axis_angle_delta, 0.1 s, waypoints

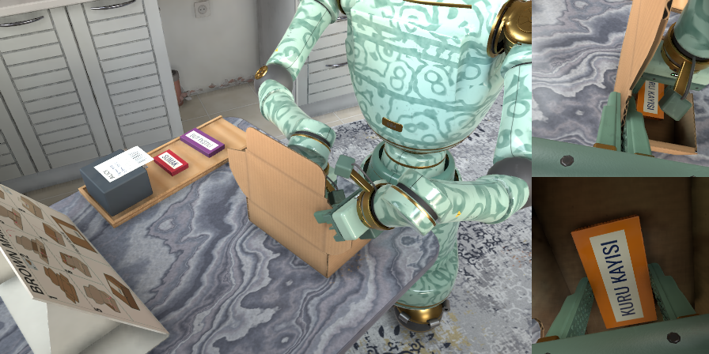R 533 42 22, 0 0 -100, 100 -3 0, 57. L 614 140 164, -2 -76 -65, -100 4 -1, 2. Base. Camera 1082 493 752, -52 -55 -65, -70 72 -5

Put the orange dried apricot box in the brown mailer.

right position: 0.1 0.1 0.0; rotation: 0.41 0.40 -0.82 0.1; gripper: 6.9
left position: 0.1 0.1 0.0; rotation: 0.68 0.26 0.69 0.4; gripper: 0.0
base: 0.0 0.0 0.0
